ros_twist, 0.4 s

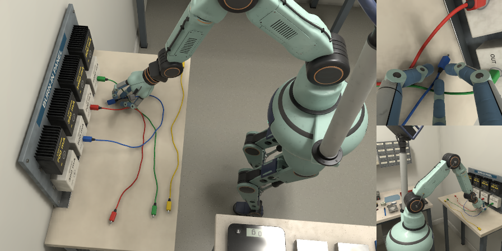R 597 124 35, 65 21 -73, 61 -71 35, 21, tips 0 -19 147, 16 10 147, -16 9 147. Base. Camera 235 813 1147, 9 -50 -86, -97 -23 4

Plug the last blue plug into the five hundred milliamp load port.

twist: {linear: {x: 0.028, y: -0.014, z: -0.028}, angular: {x: 0.04, y: -0.10, z: 0.05}}
gripper: {position: 0.021}
thumb: {thumb_x: 0.000, thumb_y: 0.008, thumb_z: -0.001}
index: {index_x: -0.006, index_y: -0.004, index_z: 0.000}
middle: {middle_x: 0.003, middle_y: -0.004, middle_z: -0.001}
cmd_vel: {linear: {x: 0.000, y: 0.000}, angular: {z: 0.000}}
